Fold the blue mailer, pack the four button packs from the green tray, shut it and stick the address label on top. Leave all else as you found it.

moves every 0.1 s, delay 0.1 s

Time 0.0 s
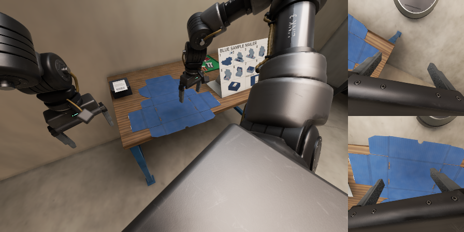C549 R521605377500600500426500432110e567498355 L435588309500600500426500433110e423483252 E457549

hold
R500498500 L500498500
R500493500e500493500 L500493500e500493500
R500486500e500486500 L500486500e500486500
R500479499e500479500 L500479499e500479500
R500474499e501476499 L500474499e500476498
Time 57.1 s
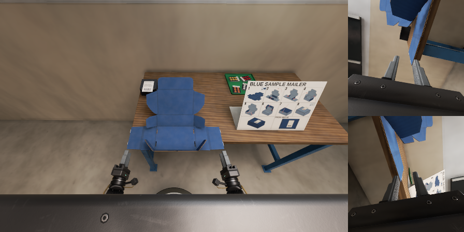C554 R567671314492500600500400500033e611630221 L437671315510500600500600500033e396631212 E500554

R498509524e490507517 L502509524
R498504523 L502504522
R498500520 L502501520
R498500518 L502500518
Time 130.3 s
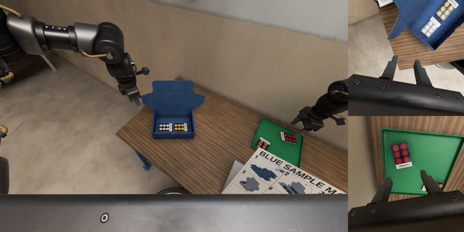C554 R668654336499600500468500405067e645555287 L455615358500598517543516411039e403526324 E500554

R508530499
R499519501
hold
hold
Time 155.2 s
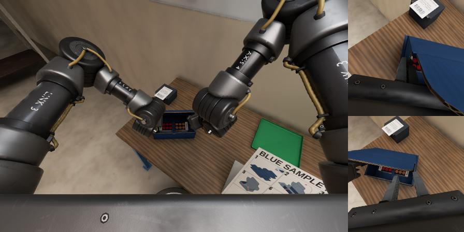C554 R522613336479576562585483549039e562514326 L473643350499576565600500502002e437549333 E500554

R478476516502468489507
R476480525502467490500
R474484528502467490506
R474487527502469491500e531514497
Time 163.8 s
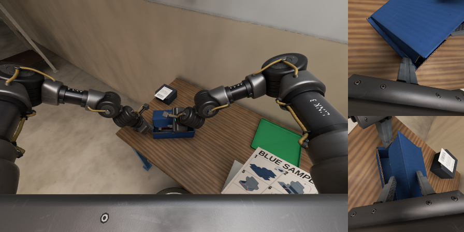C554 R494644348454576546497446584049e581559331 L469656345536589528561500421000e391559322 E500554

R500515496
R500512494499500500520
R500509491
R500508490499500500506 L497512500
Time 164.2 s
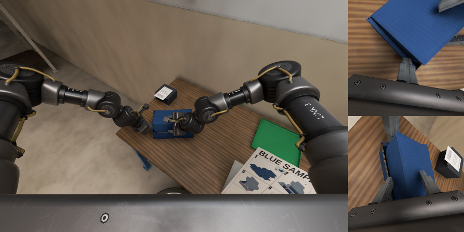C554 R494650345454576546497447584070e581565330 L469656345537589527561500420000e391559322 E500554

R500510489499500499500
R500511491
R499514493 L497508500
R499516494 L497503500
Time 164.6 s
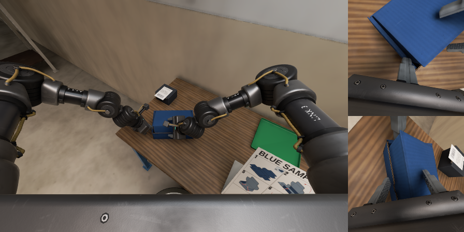C554 R494652342455576547497446584077e580568329 L469656345537589527560500420000e391559322 E500554

R499518495 L494497500
R499517496 L491491500
R500515497 L493491500
R500512498
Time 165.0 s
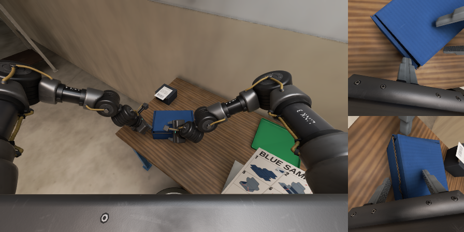C554 R494658339455576546497447585076e581573327 L467654344535590527561500420000e390556320 E500554

R500510498
R500509499
hold
hold
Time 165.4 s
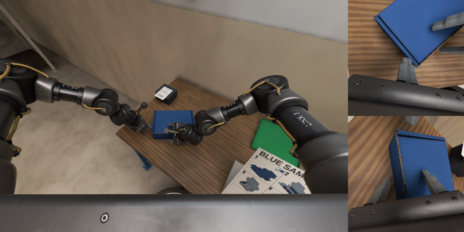C554 R494661339455576547497446584076e580575327 L467654344535590527561500420000e390556321 E500554

hold
hold
R500495500498500500491e499492503 L499489503499498498519
R500486500498500500476e499486504 L499479508497495495522
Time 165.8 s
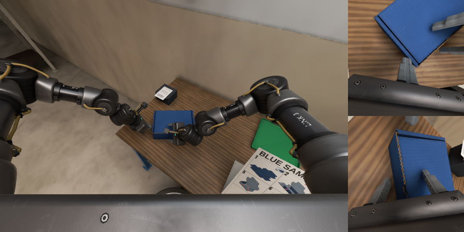C554 R494661339455576546497446584076e580574327 L467652344535590527561499421000e390555321 E500554

R500474500e500477506 L500481520494488487500
R502468501499500500471e501471506 L501493530491481479513
R510469509495500499500e509466505 L501501538489476473500
R518474520490500498489e516464502 L501502542488474471500
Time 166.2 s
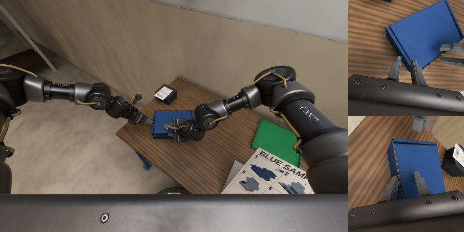C554 R496650340455577544496449586037e582564330 L467648355550582527574475438023e382558316 E500554

R528483528485500497500e524467499 L501502544488473471500
R533491531483501497491e522473497 L502502545488473471503
R536495532482501497500e521479496 L502502545488473470500
R534496533483501497491e514482497 L500502545488473470500
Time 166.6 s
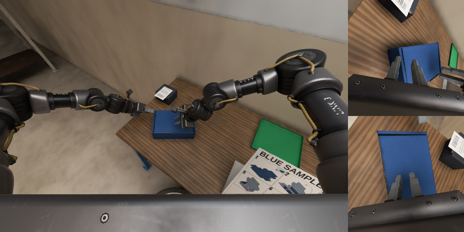C554 R506645350458586530496465594018e588555329 L468648369566567534575442468026e379567312 E500554

R532496532483500497500 L499502545489473470500
R530497529483500497500 L498503545489473471503
R527495525485500498500 L498502542489475473500
R523496521488501498491 L498502539490477475500
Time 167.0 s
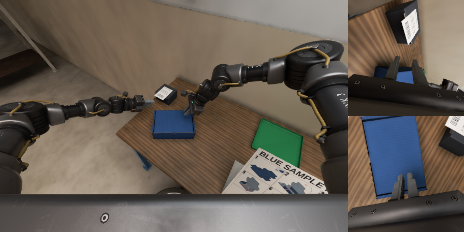C554 R520644363461592507495490599009e592548328 L467649389573543552547412506029e384586308 E500554

R518497516491500499500 L499501531492481480500
R512498511494500499500 L499501522494486485500
R507498506496500499500 L499501512497492492500
hold
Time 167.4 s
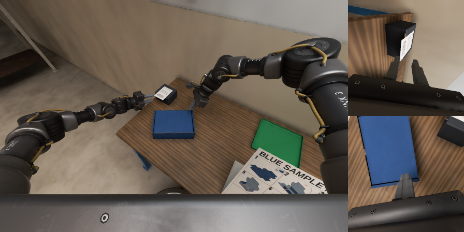C554 R525643368462593499496500600000e590548329 L466649398571533562526406521029e389593307 E500554

L500500500500499499500
hold
hold
L504508504506500494496
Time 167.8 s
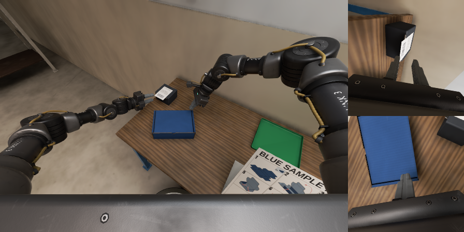C554 R525643368463593498496500600000e589548329 L466650398570532563524405522029e390595307 E500554

L509516508511499489493
L516520512511499488500
L519514517508499491500
L521509518505500495500
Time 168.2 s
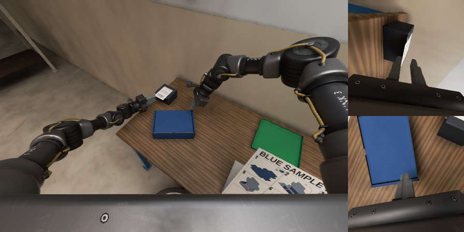C554 R525643368463593498496500600000e589547329 L472655403573514567510401510022e405607306 E500554

L519506516502500499478
L512502510
hold
hold
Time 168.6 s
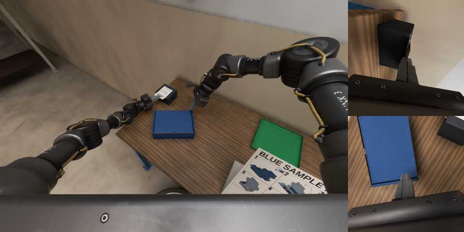C554 R525643368463593498496500600000e589548329 L476657407573512567509401508000e416609309 E500554

R500501501
hold
hold
hold
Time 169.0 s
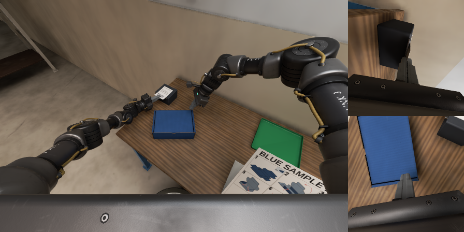C554 R525643369463593498496500600000e589548329 L476657407573512567509401508000e416609308 E500554

R500500500 L500495500
L499488499
L497478495
L494472490
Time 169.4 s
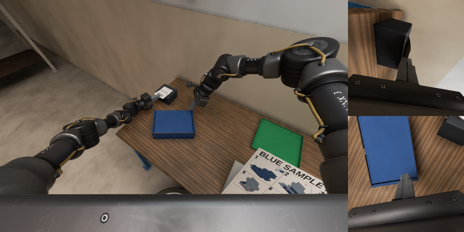C554 R525643368463593498496500600000e589548329 L476653406573513567509401508000e410607308 E500554

L494464481500498500500
L497462472500496500500e450481489
L508471463499492500500
L520484457499488500500
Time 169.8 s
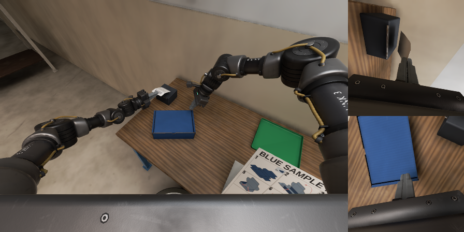C554 R525643368463593498496500600000e589548329 L474641399570513570509401509000e396602305 E500554

L529494454499486500500
L530497453499485500500
L530498454499485500500
L529499454499485500500e527535482
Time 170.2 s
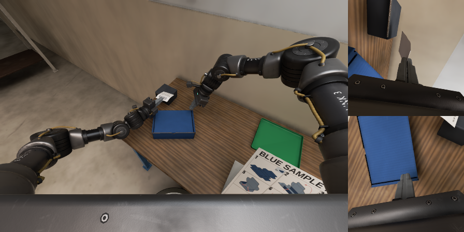C554 R525643368463593498496500600000e589548329 L484638381556515582508401512000e391607298 E500554

L529499453500485500500e537539480
L528498454500485500500e547541476
L529498453499485500500e559543470
L528499454499485500500
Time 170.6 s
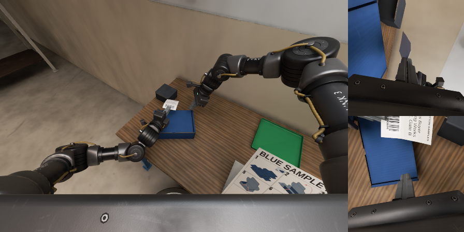C554 R525643368463593498496500600000e589548329 L495637363539516591505401515000e404621290 E500554

L526506459499486500500e567540454
L521512466500487500500e560533448
L512518480e539522456
L505520493e516510475
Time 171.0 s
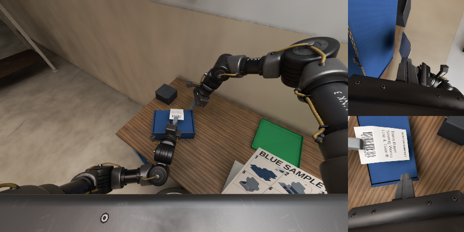C554 R525643368463593498496500600000e589548329 L505641347522517596502402517000e431638270 E500554

L500515501500499500500
L499507502
hold
hold
